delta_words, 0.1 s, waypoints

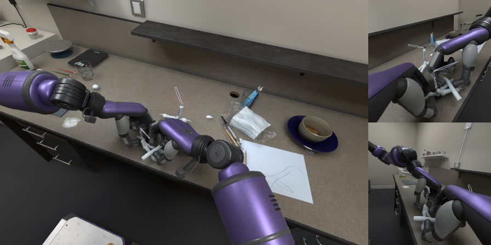R -95 626 386, -54 84 5, -38 -30 88, 10, tips 29 55 195, 31 108 198, 11 77 125, -18 72 111, -38 69 104. L -150 650 446, 27 93 -26, -70 0 -72, 3, tips 29 -59 195, 31 -100 198, 12 -76 119, -18 -72 107, -37 -71 97. Camera 656, 4 76 65, 100 -5 0

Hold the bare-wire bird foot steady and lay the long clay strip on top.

R right 3 up 4 open 1t500499500i500499500m500500505r500500503l501500500 L right 0 ccw 1 tipright 1 close 3t500498499i500502499m500500500r500500500l501500500
